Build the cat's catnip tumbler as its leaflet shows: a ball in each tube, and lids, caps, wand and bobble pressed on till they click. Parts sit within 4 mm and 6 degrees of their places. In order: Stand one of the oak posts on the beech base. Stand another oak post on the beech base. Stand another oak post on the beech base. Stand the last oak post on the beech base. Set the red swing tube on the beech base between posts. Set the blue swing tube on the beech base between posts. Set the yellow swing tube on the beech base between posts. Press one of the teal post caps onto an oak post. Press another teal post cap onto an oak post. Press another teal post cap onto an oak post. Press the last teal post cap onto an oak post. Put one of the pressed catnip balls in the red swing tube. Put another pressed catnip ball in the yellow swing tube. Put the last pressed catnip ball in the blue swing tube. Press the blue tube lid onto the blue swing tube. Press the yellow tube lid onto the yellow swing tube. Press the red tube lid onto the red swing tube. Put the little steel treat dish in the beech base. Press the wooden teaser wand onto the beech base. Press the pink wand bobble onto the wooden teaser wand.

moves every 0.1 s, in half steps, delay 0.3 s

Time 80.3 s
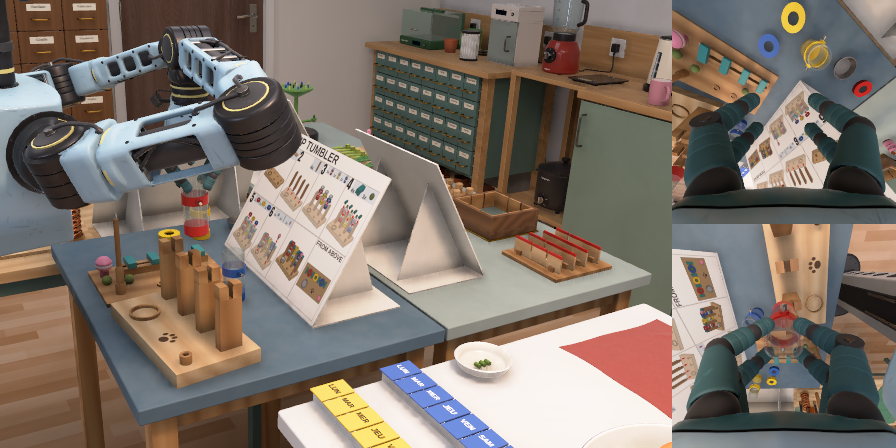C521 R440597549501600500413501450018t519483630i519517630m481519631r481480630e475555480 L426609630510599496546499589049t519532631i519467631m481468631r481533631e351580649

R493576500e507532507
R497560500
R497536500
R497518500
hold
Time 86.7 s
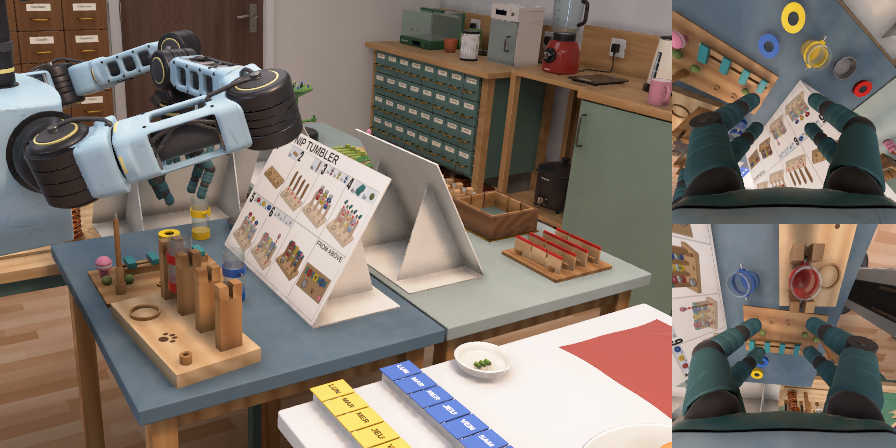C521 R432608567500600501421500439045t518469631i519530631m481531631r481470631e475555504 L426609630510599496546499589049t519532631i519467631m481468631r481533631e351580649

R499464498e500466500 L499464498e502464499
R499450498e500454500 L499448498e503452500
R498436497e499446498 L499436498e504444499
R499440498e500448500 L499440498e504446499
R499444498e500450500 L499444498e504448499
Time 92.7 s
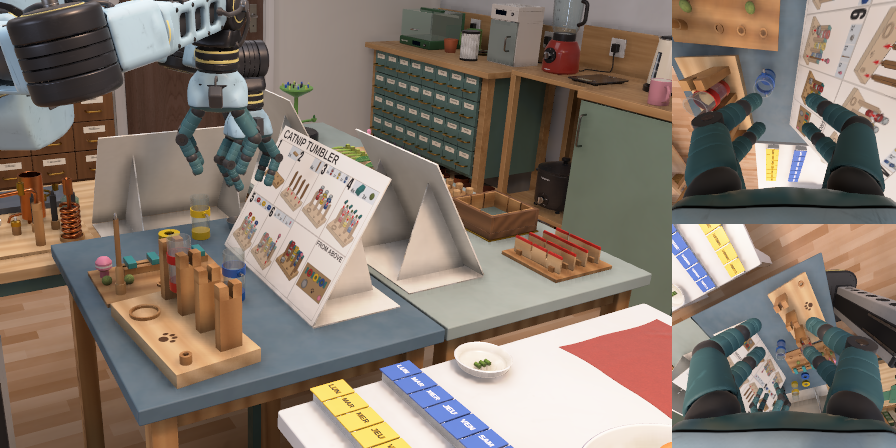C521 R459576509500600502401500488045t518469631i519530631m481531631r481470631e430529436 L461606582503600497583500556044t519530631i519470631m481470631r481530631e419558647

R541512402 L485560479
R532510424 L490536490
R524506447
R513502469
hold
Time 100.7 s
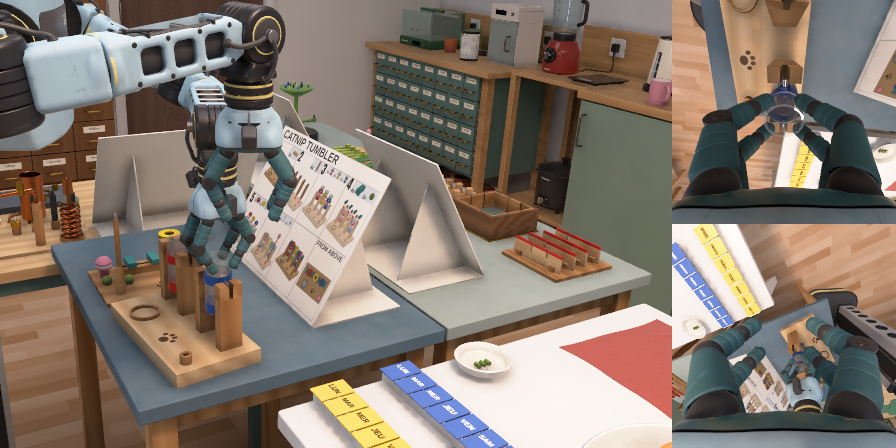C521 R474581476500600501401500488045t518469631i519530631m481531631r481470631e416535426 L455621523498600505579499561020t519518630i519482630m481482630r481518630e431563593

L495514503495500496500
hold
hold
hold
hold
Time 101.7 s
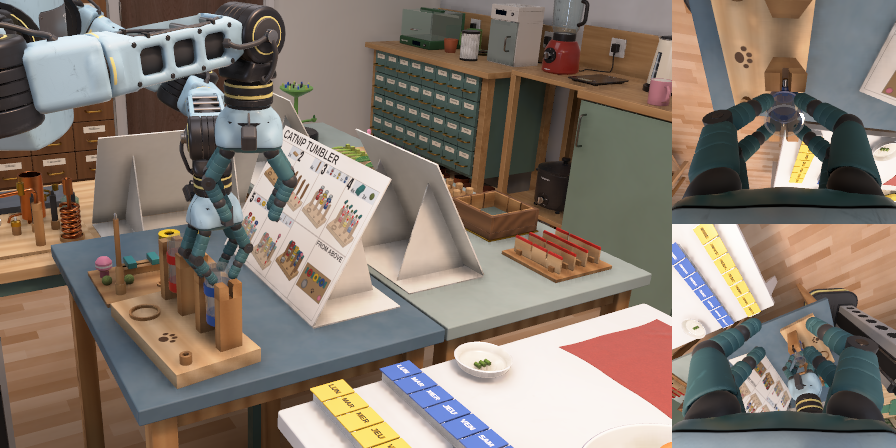C521 R474581476500600501401500488045t518469631i519530631m481531631r481470631e416535426 L455626524502600499579499561020t520518630i519482630m481482630r481518630e430566597

Lt500510500i500490500m500490500r500509500
Lt499512501i500488500m500488500r500511500
Lt499508501i500491500m500491500r500508500
Li500496500m500496500
L498482504
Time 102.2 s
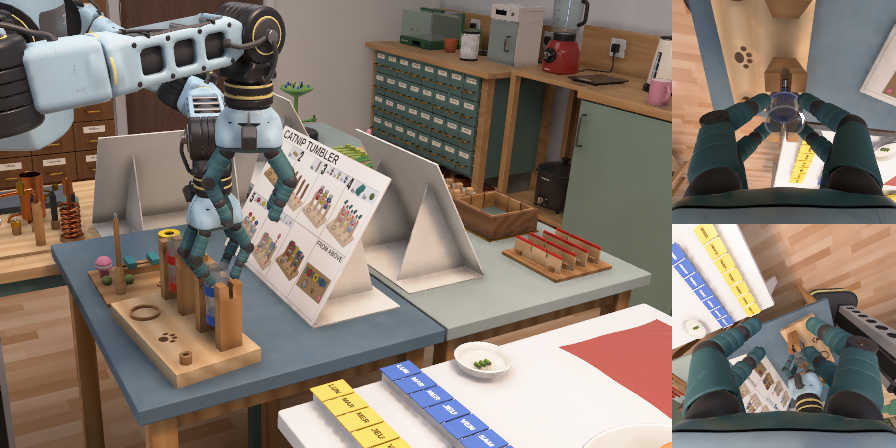C521 R474581476500600501401500488045t518469631i519530631m481531631r481470631e416535426 L455627524502600499579499561030t520523630i519477631m481477630r481523630e430566597

L498454504
L493428522
L487418551
L479426585501500502500t500498500i500503500m500503500r500497500
L473446614t500494499i500509499m500509499r500491499
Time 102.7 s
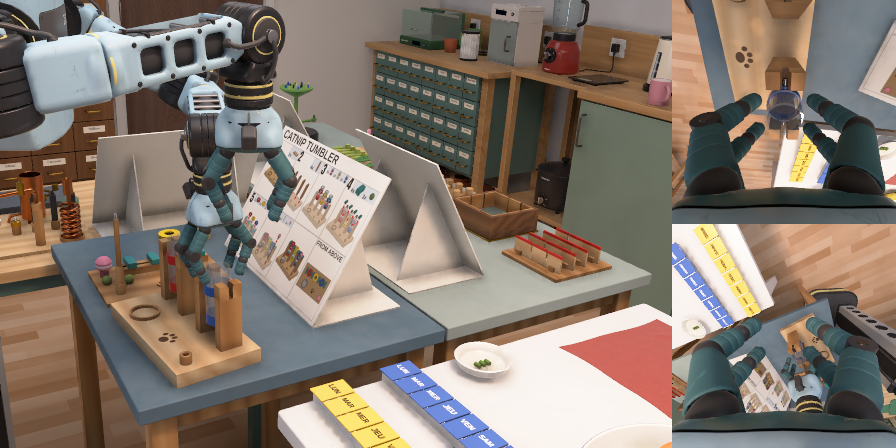C521 R474581476500600501401500488045t518469631i519530631m481531631r481470631e416535426 L455624524502600499579499561046t519531631i519469631m481469630r481531630e431565598

L468466632t500498500i500503500m500503500r500497500
L464482640t500501501i500498501m500498501r500502501
L463494643t500503501r500504501
L463502643t500502500
L463508643
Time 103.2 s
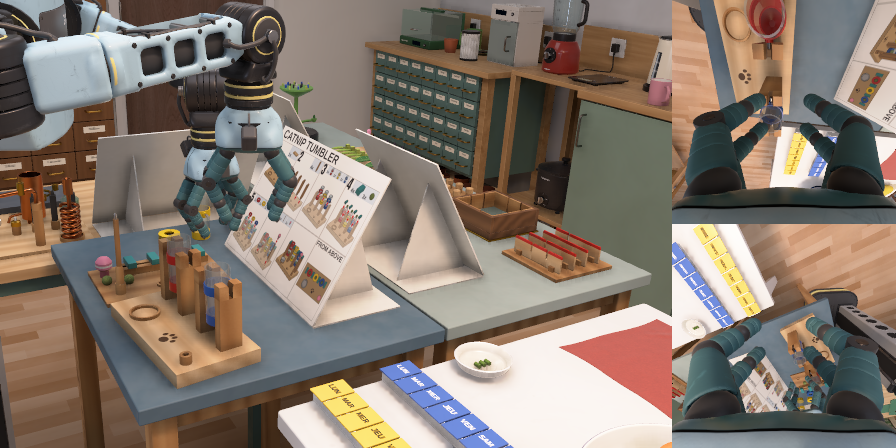C521 R474581476500600501401500488045t518469631i519530631m481531631r481470631e416535426 L451611540503600498579499561037t519527630i519474630m481474630r481526630e432562616

L463512643i500499500
L463516643502500503500
L463520643
L463522643
L463524643504500502500
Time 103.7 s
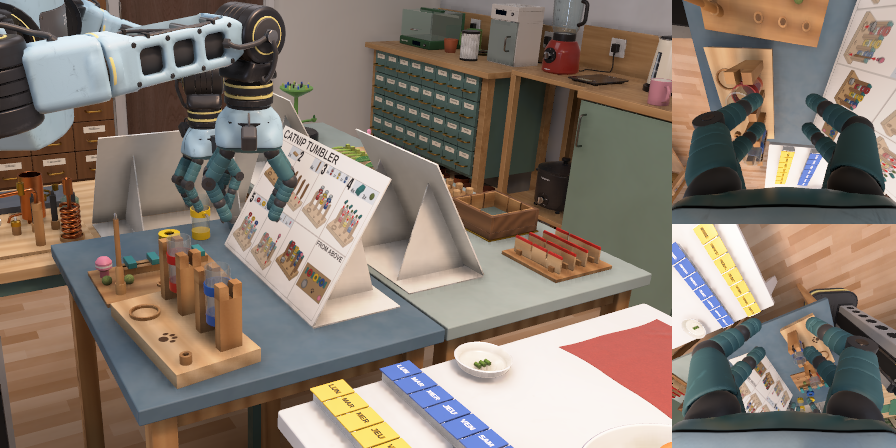C521 R474581476500600501401500488045t518469631i519530631m481531631r481470631e416535426 L445611566503600498579499561044t519530631i519470632m481470631r481529631e420561643

L465526642
L465528642
L464530640
L466532639501498502500
L464534637
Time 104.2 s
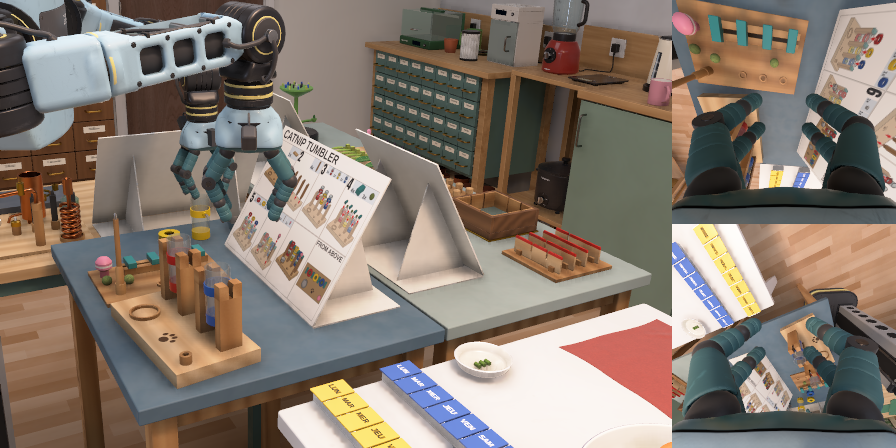C521 R474581476500600501401500488045t518469631i519530631m481531631r481470631e416535426 L438616598502600499579499561044t519530631i519470632m481470631r481529631e397556664

L464536637
L467536631503500500500
L469538622
L474536602
L481532577
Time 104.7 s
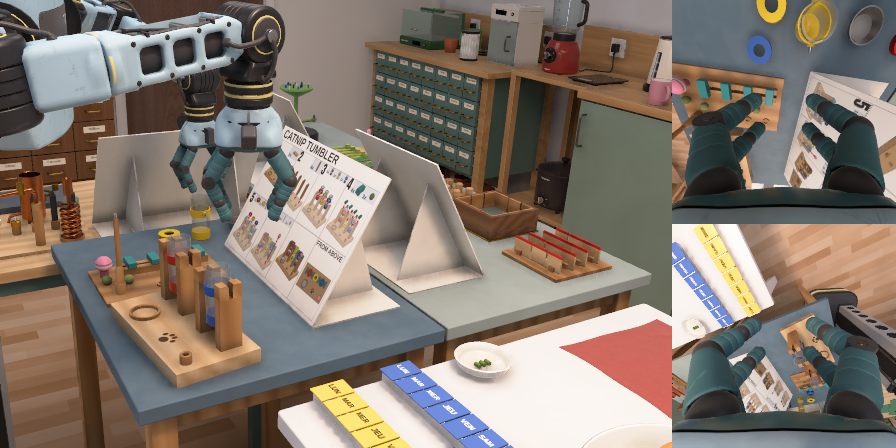C521 R474581476500600501401500488045t518469631i519530631m481531631r481470631e416535426 L432622624501600499579500561044t519530631i519470632m481470631r481529631e373546673

L487524548
L493514525
hold
hold
hold
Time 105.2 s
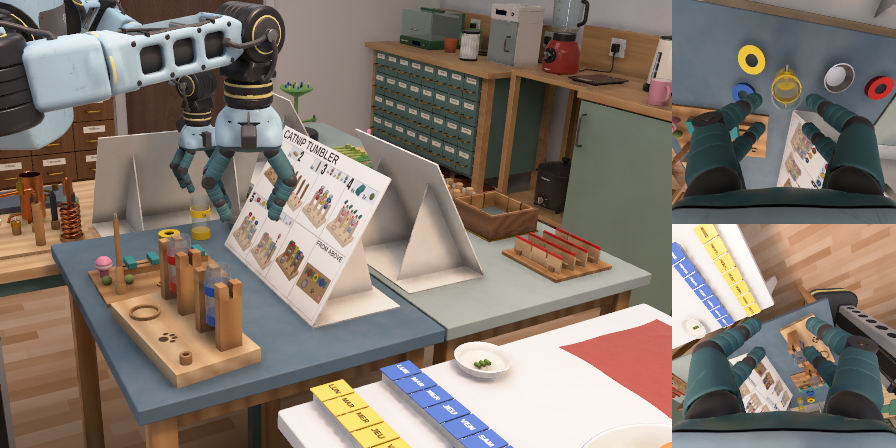C521 R474581476500600501401500488045t518469631i519530631m481531631r481470631e416535426 L426630646500600500579500561044t519530631i519470632m481470631r481529631e363541673

hold
hold
hold
hold
L499500498
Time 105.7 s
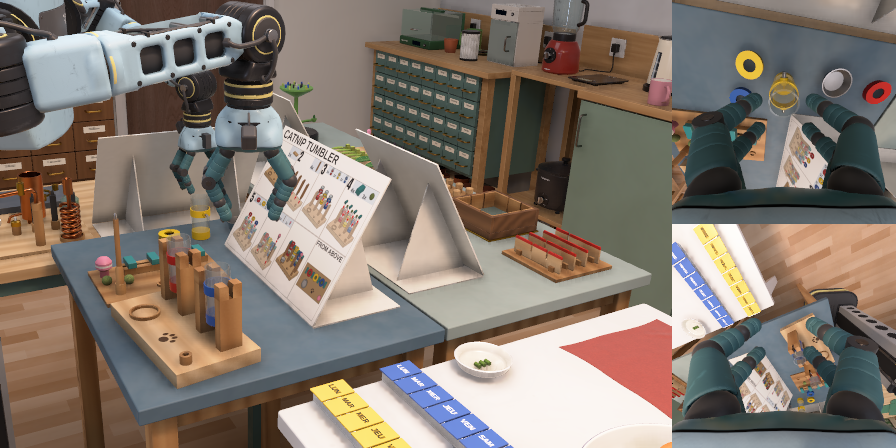C521 R474581476500600501401500488045t518469631i519530631m481531631r481470631e416535426 L426631648500600500579500561044t519530631i519470632m481470631r481529631e362541673

L500500497
hold
hold
hold
hold
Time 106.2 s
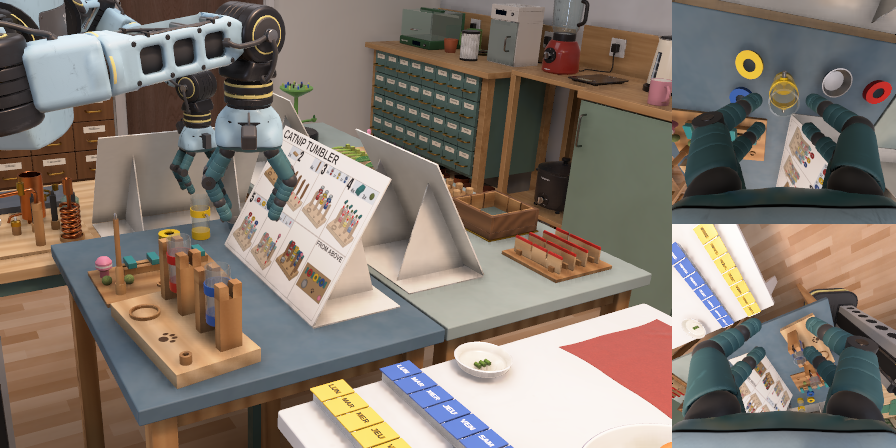C521 R474581476500600501401500488045t518469631i519530631m481531631r481470631e416535426 L426631648500600500579500561044t519530631i519470632m481470631r481529631e362541673

L496520501
L496542501
L496550501
L497544500
L497528500500500500500
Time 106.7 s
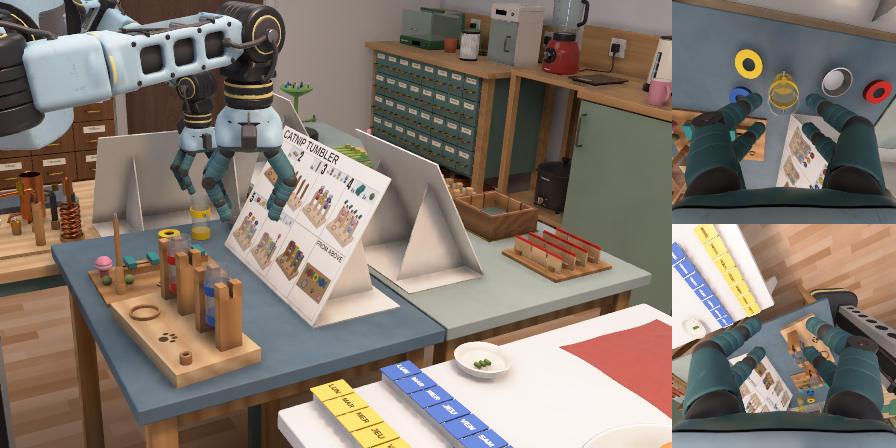C521 R474581476500600501401500488045t518469631i519530631m481531631r481470631e416535426 L426632648500600500579500561044t519530631i519470632m481470631r481529631e363541673

hold
hold
L497500500t500494500i500507500m500507500r500494500
Lt500488500i500513500m500513500r500488500
Lt500488500i500513500r500488500
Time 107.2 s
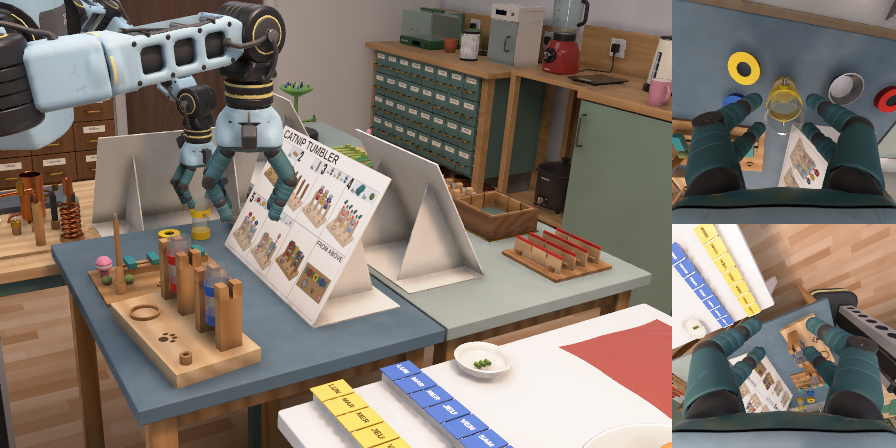C521 R474581476500600501401500488045t518469631i519530631m481531631r481470631e416535426 L426639648500600500579500561044t519530631i519470632m481470631r481529631e366544673

Lt500499500i500503499m500503499r500498500
Lt500495498i500510496m500510496r500491497
Lt500489496i500518493m500518493r500483494
Lt500485495i500523491m500523491r500477491
Lt500491497i500514495m500514495r500485495
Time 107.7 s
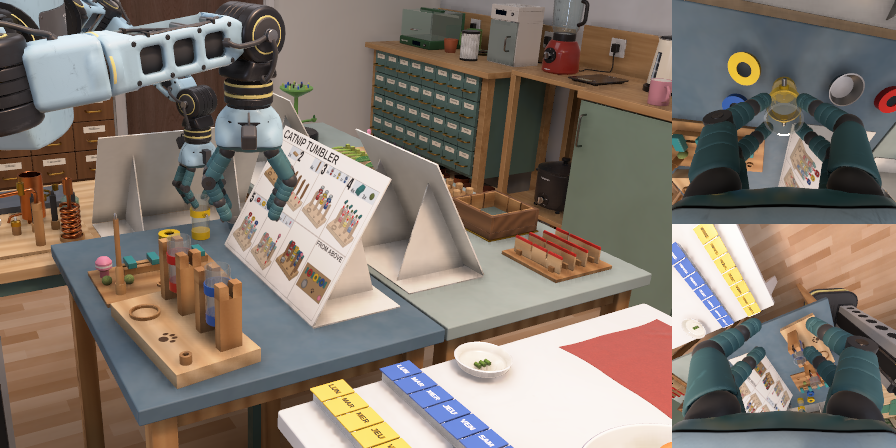C521 R474581476500600501401500488045t518469631i519530631m481531631r481470631e416535426 L426640648500600500579500561026t519521631i519479632m481479632r481521631e366544673

L499494498
L501472492m500512496
L508448480
L519428455
L530418428t499491497i500515494m500514495r500485494
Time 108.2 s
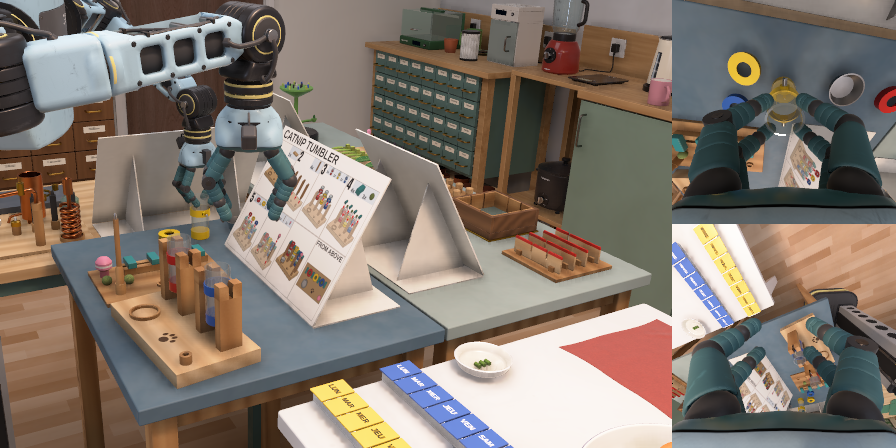C521 R474581476500600501401500488045t518469631i519530631m481531631r481470631e416535426 L426640648500600500579500561022t519520630i519482630m481483630r481519631e366544673

L538420405t499489496i500517493m500516493r500483493
L543424394t499488496i500520492m500518492r500481492e570524495
L543430387500502500500t500487495i500521491m500520491r500480491e585530489
L540432384m500519492e598528483
L537436379e608530473
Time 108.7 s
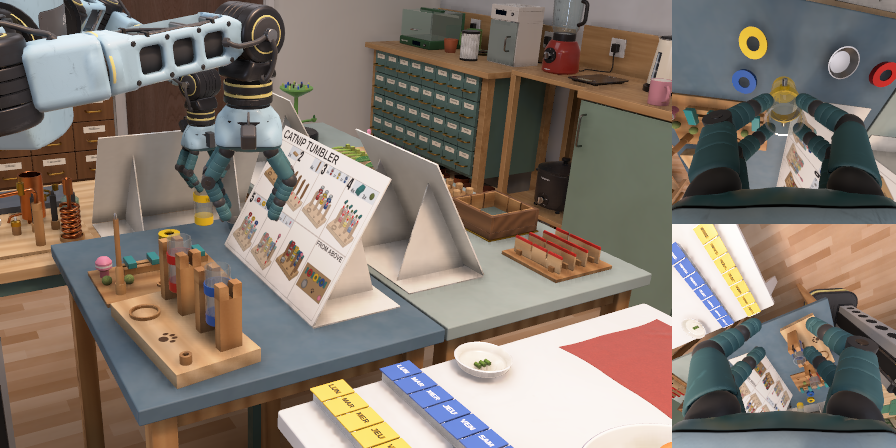C521 R473581476500600501401500488045t518469631i519530631m481531631r481470631e416535426 L429628640500600500579500561022t519519630i519481630m481482630r481519631e368544673

L536440377e614530464
L532444375e619526453
L528446373498502501500e619522443
L524448371e618518432
L520452369e616512421
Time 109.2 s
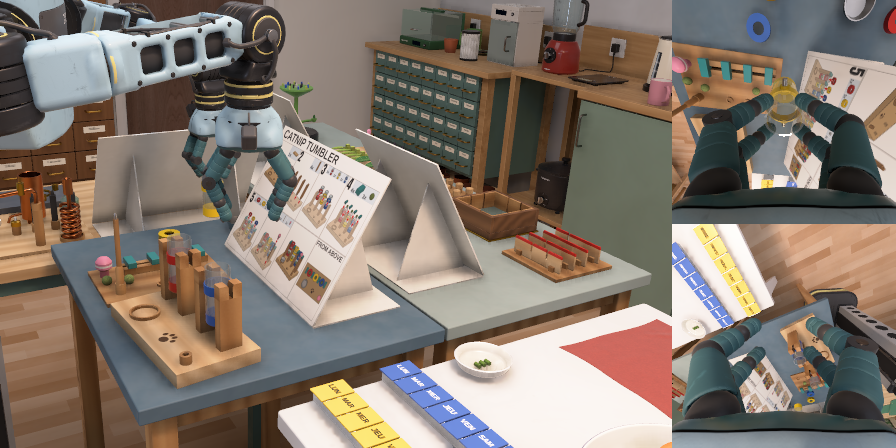C521 R474581476500600501401500488045t518469631i519530631m481531631r481470631e416535426 L439613614500600501579499561021t520519630i519481630m481483630r481518630e388550669

L515454368
L511458365
L505462364499502498500
L502468364
L497474363e575482384
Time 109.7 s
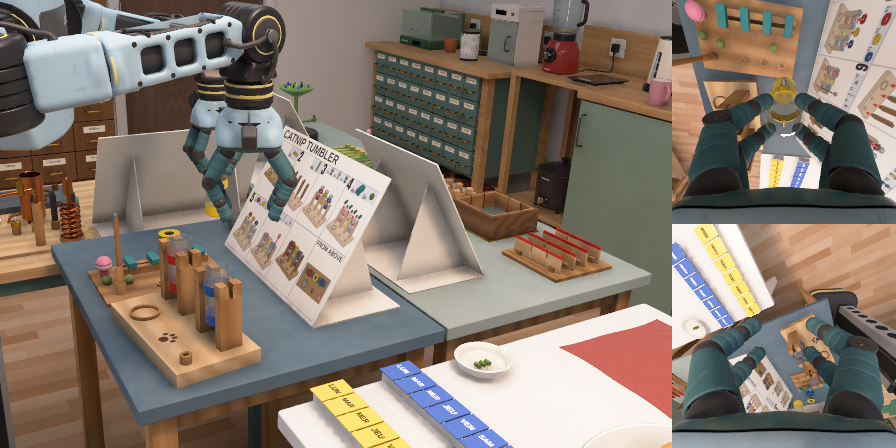C521 R474581476500600501401500488045t518469631i519530631m481531631r481470631e416535426 L445602587499600501580500560021t520519630i519481630m481483630r481518630e412554655

L494482363e565470381
L491496365
L490514370
L489542398
L491566428
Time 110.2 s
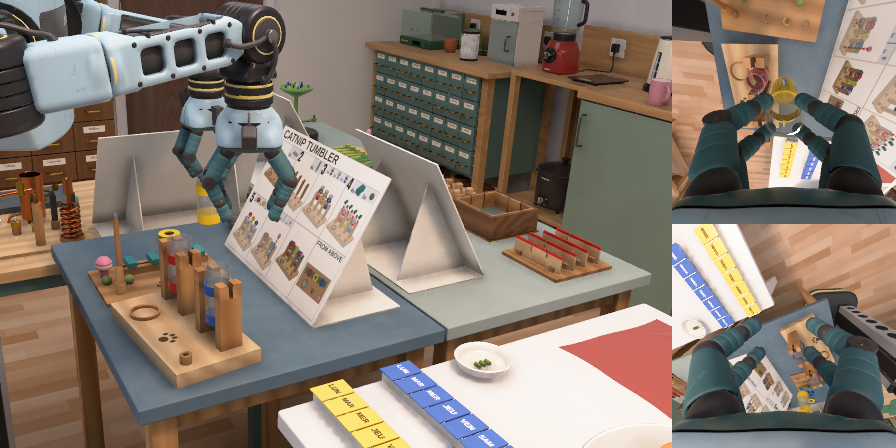C521 R474581476500600501401500488045t518469631i519530631m481531631r481470631e416535426 L446596558499600501580500559021t520519630i519481630m481483630r481518630e430552631

L494584463
L495588486
L497578500
L497562502t498488496i501521491m501519492r501481492
L497538502
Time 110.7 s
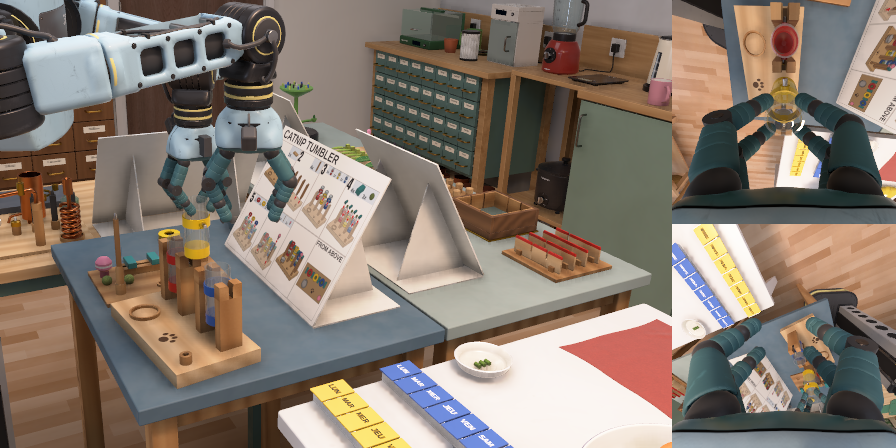C521 R474581476500600501401500488045t518469631i519530631m481531631r481470631e416535426 L444605538499600501580500560021t520519630i519481630m481483630r481518630e435554613

L498518501
Lt499488496i501521491m501519492r501481492
Li501521491m501519492r501481492
L498500504i501521491m501519492r501481492
Li501521491m501519492r501481492
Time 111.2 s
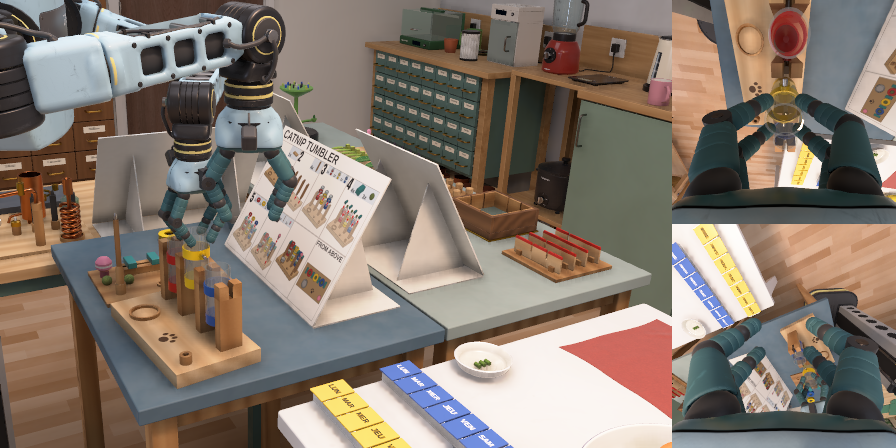C521 R474581476500600501401500488045t518469631i519530631m481531631r481470631e416535426 L444617537500600500580500559021t519519630i519482630m481483630r481518630e433559613

Li501521491m501519492r501481492
Li501521491m501519492r501481492
Li501521491m501519492r501481492
Li501521491m501519492r501481492
Li501521491m501519492r501481492
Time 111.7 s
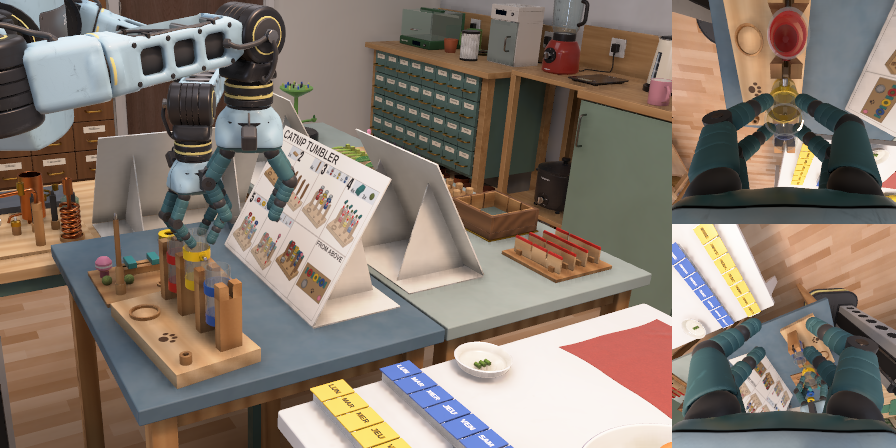C521 R474581476500600501401500488045t518469631i519530631m481531631r481470631e416535426 L444617537500600500580500559021t519519630i519482630m481483630r481518630e433559613

Li501521491m501519492r501481492
Li501521491m501519492r501481492
Li501521491m501519492r501481492
Li501521491m501519492r501481492
Li501521491m501519492r501481492
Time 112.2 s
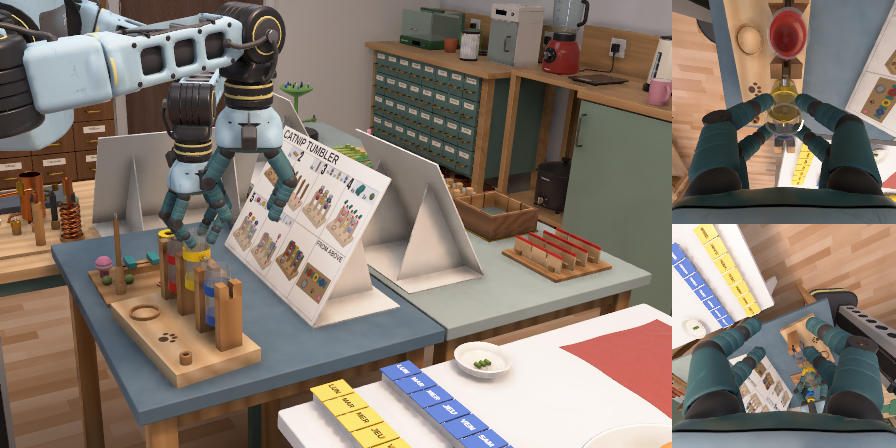C521 R474581476500600501401500488045t518469631i519530631m481531631r481470631e416535426 L444617537500600500580500559021t519519630i519482630m481483630r481518630e433559613

L497498502i501521491m501519492r501481492
L495498503i501521491m501519492r501481492
Li501521491m501519492r501481492
Li501521491m501519492r501481492
Li501521491m501519492r501481492
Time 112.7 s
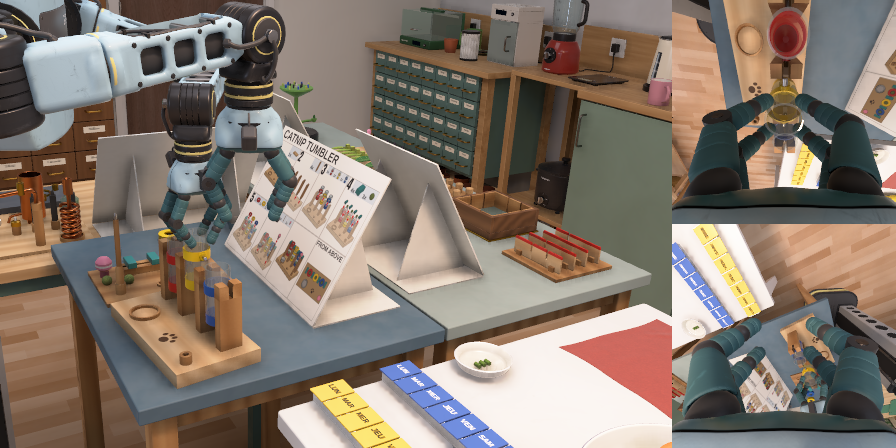C521 R474581476500600501401500488045t518469631i519530631m481531631r481470631e416535426 L444617537500600500580500559021t519519630i519482630m481483630r481518630e433559613

Li501521491m501519492r501481492
Li501521491m501519492r501481492
Li501521491m501519492r502481492
L500502503501500502500i502521491m502519492r502481492
L501508504506500505500i502521491m502519492r502481492
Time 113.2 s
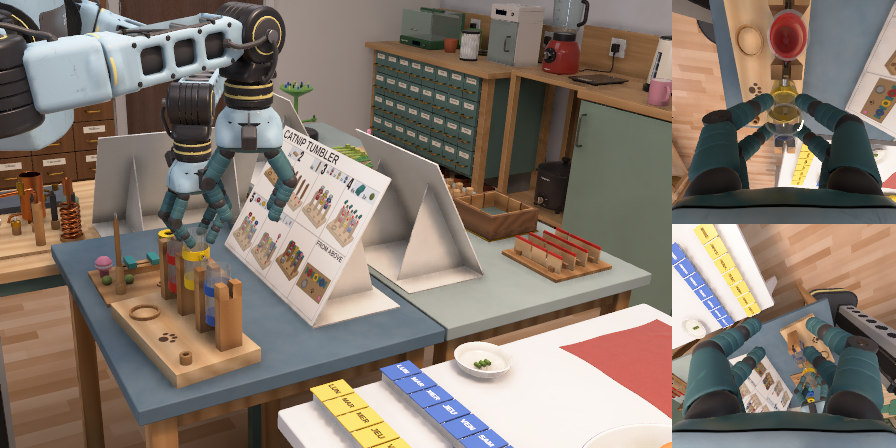C521 R474581476500600501401500488045t518469631i519530631m481531631r481470631e416535426 L444617537500600500580500559021t519519630i519482630m481483630r481518630e433559613

L501512504507500507500i502521491m502519492r502481492
L500514503i502521491m502519492r502481492
L500512503i502521491m502519492r502481492
L500510500i502521491m502519492r502481492
L500508500i502521491m502519492r502481492
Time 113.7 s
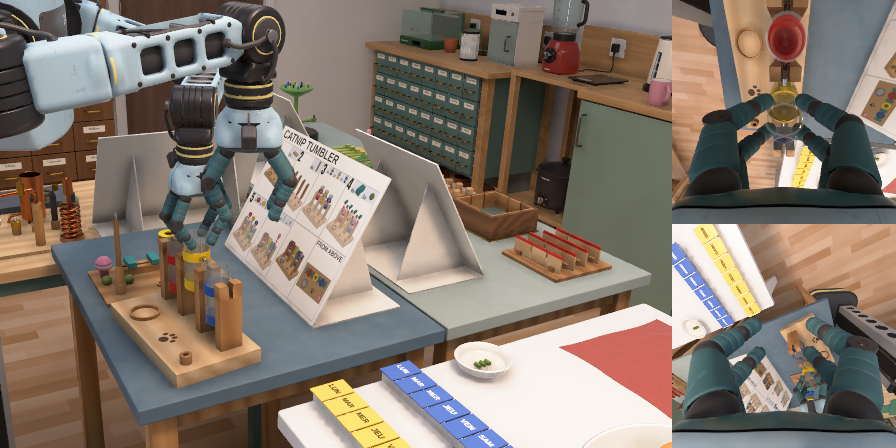C521 R474581476500600501401500488045t518469631i519530631m481531631r481470631e416535426 L444618538498600502580500560021t519519630i519482630m481483630r481518630e433559612

L502508499i502521491m502519492r502481492
L500510500498500497500i502521491m502519492r502481492
L497514502497500495500i502521491m502519492r502481492
L493520505493500493500i502521491m502519492r502481492
L493530507490500492500i502521491m502519492r502481492
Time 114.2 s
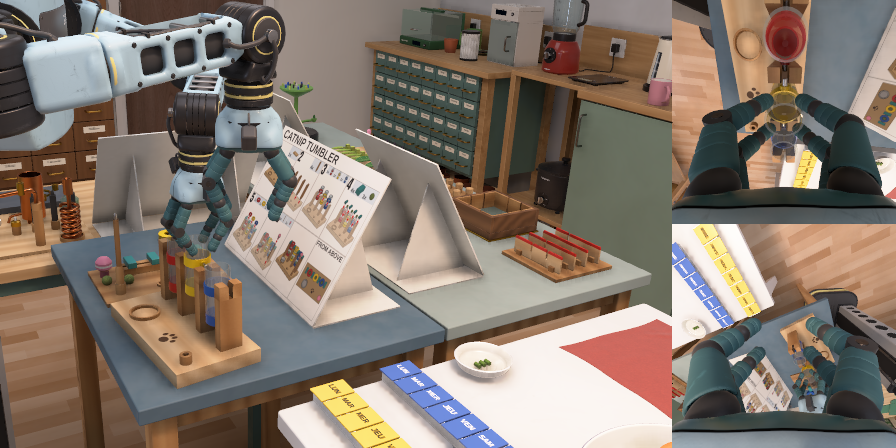C521 R474581476500600501401500488045t518469631i519530631m481531631r481470631e416535426 L445620538496600504580501560021t519519630i519482630m481483630r481518630e433560611

L495528506491500494500i502521491m502519492r502481492
L495520503i502521491m502519492r502481492
L497508502496500498500i502521491m502519492r502481492
Li502521491m502519492r502481492
Li502521491m502519492r502481492
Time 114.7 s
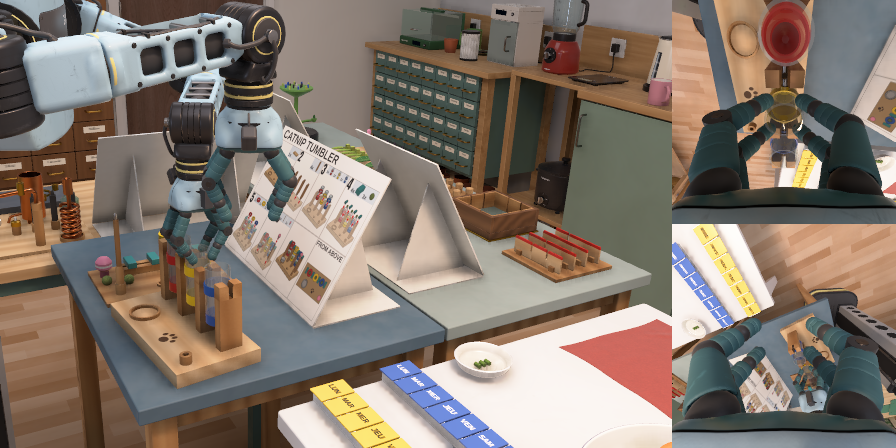C521 R474581476500600501401500488045t518469631i519530631m481531631r481470631e416535426 L444625538501600499580500559021t519519630i519482630m481483630r481518630e432562614

Li502521491m502519492r502481492
Lt499491497i501516494m501515494r501485495
Lt500497499i500506498m500505498r500495498
Lt500501500i500499500m500499500r500501500
Lt500503500i500497500m500497500r500503500
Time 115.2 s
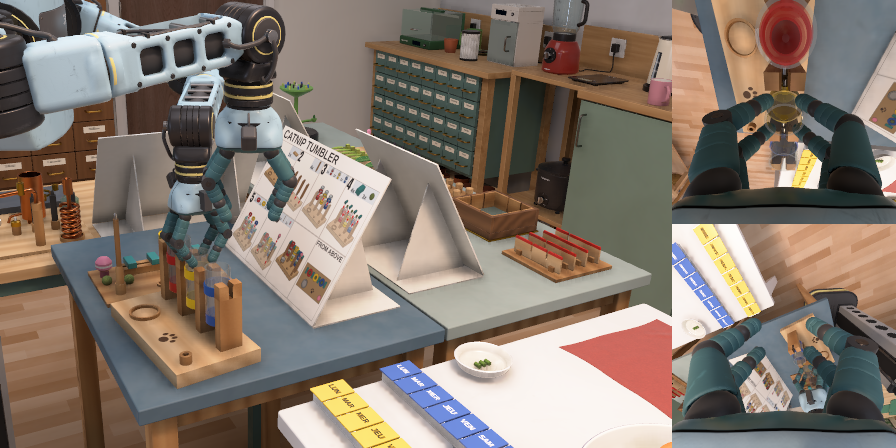C521 R474581476500600501401500488045t518469631i519530631m481531631r481470631e416535426 L444626538501600498580500560021t519519630i519482630m481483630r481518630e432563615

Lt500505500i500495500m500495500r500504500
Lt500510500i500489500m500488500r500510500
Lt500510500i500489500m500488500r500511500
Lt500506501i500493501m500492501r500507501
Lt500501501
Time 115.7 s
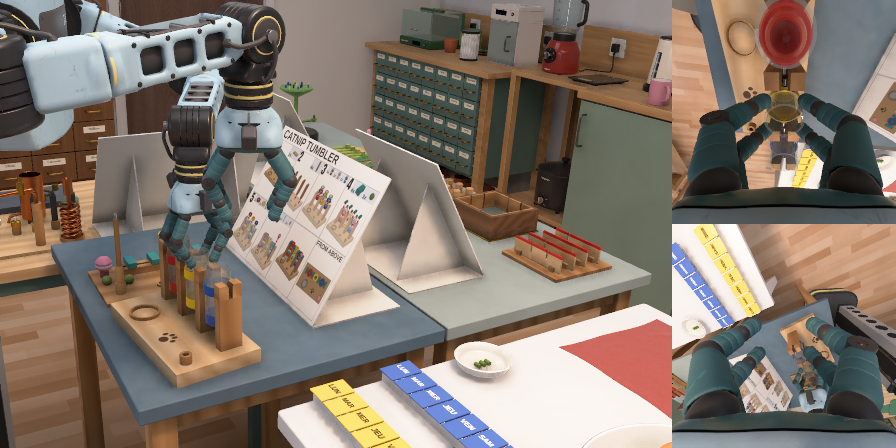C521 R474581476500600501401500488045t518469631i519530631m481531631r481470631e416535426 L444626538501600497580500560028t519523630i519478630m481479630r481521631e431563615

Lm500500501
L497494502
L498468504500504500500
L497438510500510503500
L494422533496524508500
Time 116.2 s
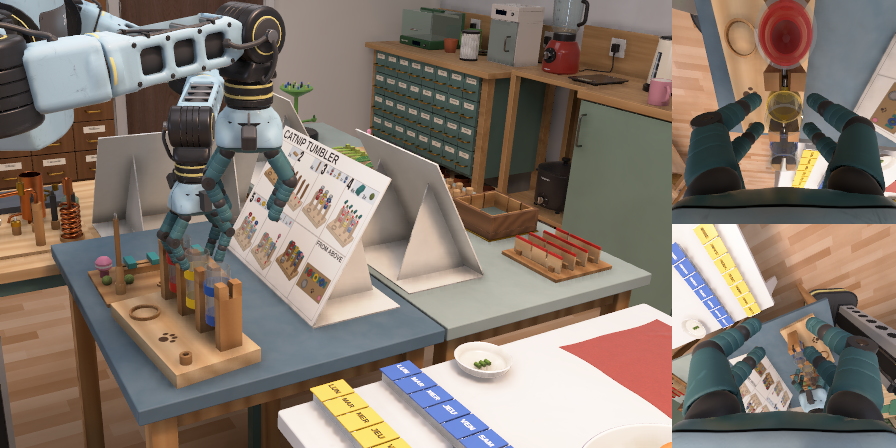C521 R474581476500600501401500488045t518469631i519530631m481531631r481470631e416535426 L444626538501600497580500559046t519531631i519469631m481469631r481531631e431563615

L490426563492540513500t500502500i500499500m500498500r500502500
L483450595487556516500
L477480614484566519500
L471506618479572519500
L466524615477572519500
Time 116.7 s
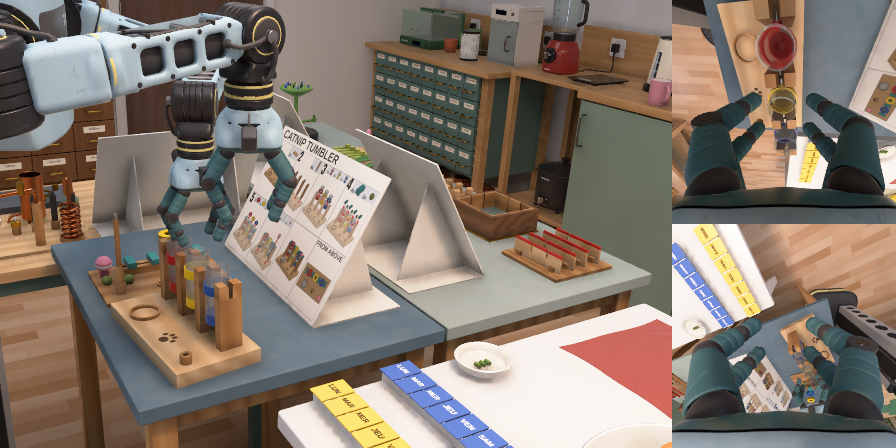C521 R474581476500600501401500488045t518469631i519530631m481531631r481470631e416535426 L444616542498600495587504550045t519530631i519469631m481470631r481531631e432559620

L460534606474572518500
L456542597472572515500
L449546592469572515500
L446548587466570511500
L441552583464570511500
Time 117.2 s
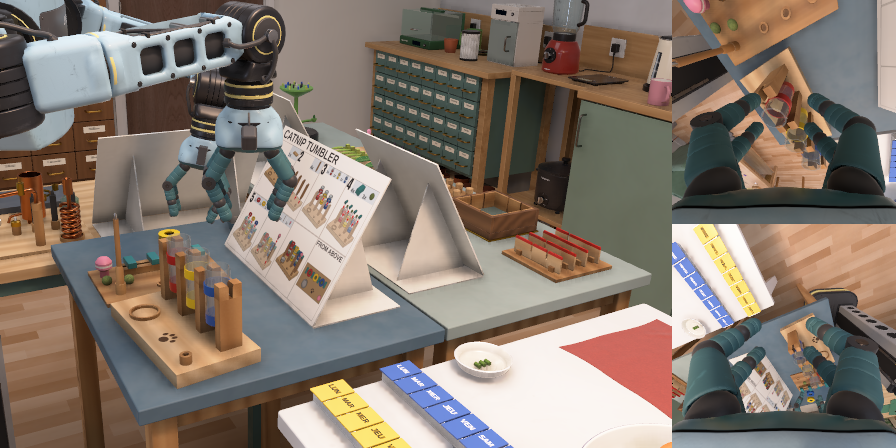C521 R474581476500600501401500488045t518469631i519530631m481531631r481470631e416535426 L438616565481597486598520502048t519532631i519468631m481468631r481532631e421558644

L436556579461568510500
L430562578459566507500
L424566576457564505500
L420568571459558504500
L424568563461552503500
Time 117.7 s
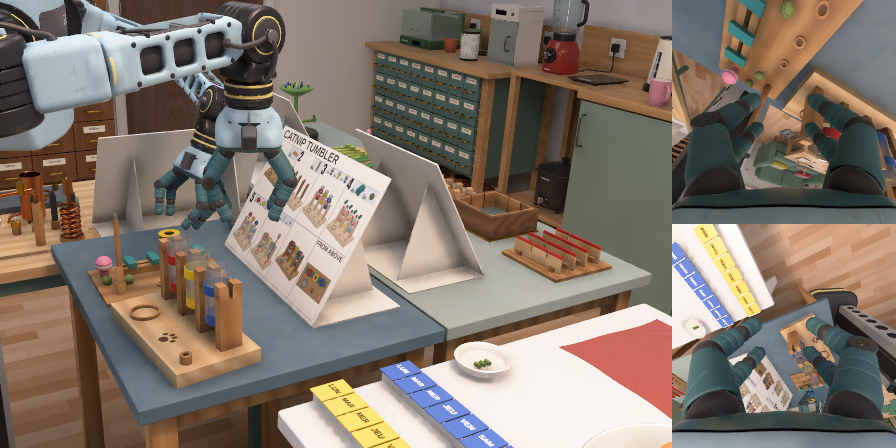C521 R474581476500600501401500488045t518469631i519530631m481531631r481470631e416535426 L427626582463590477583521449048t519532631i519468631m481468631r481532631e406561657

L438560548470538502500
L457548533478526501500
L475530520488516501500
hold
hold
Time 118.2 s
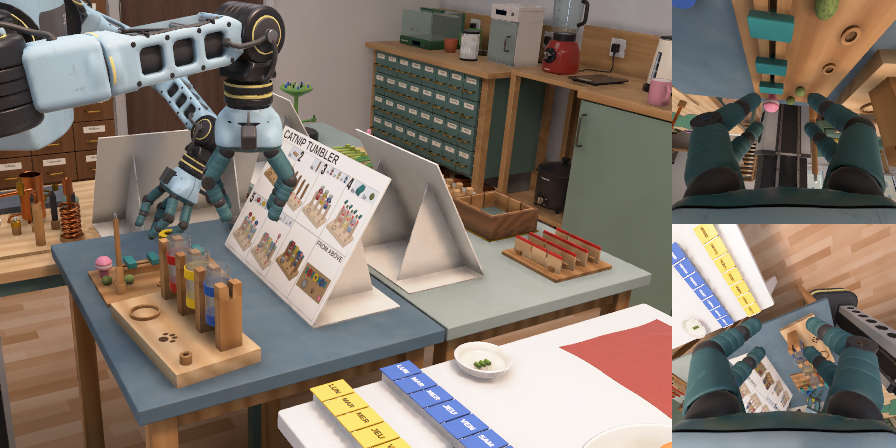C521 R474581476500600501401500488045t518469631i519530631m481531631r481470631e416535426 L412640596449581470556504417048t519532631i519468631m481468631r481532631e393563664

hold
L497500500
hold
hold
hold
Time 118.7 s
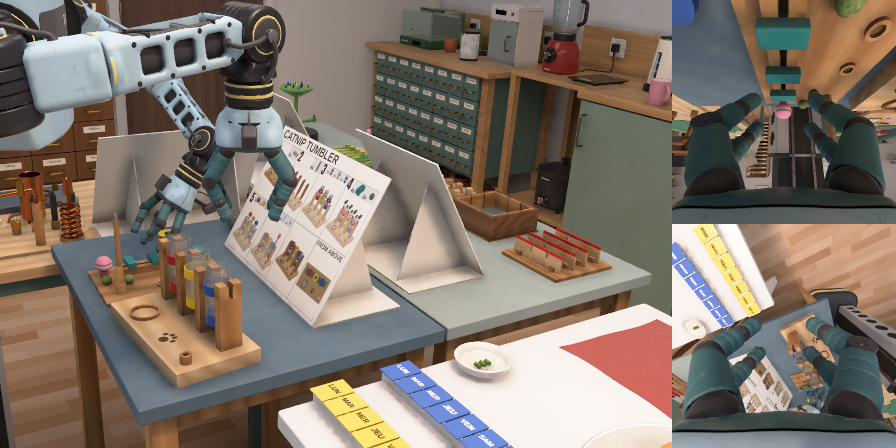C521 R474581476500600501401500488045t518469631i519530631m481531631r481470631e416535426 L409643598447579469550500413048t519532631i519468631m481468631r481532631e391564664

hold
L500500500
hold
hold
L499500498
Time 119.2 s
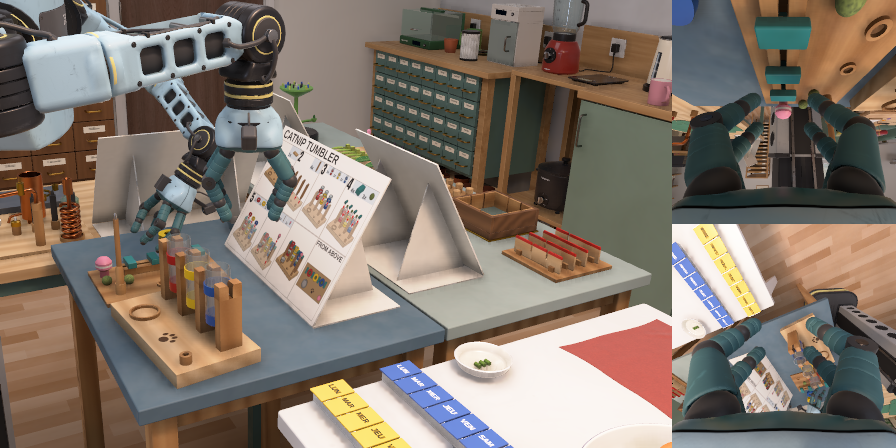C521 R474581476500600501401500488045t518469631i519530631m481531631r481470631e416535426 L408644598447579469550500413048t519532631i519468631m481468631r481532631e391564664

hold
hold
hold
L496520501
L492538503500498500500
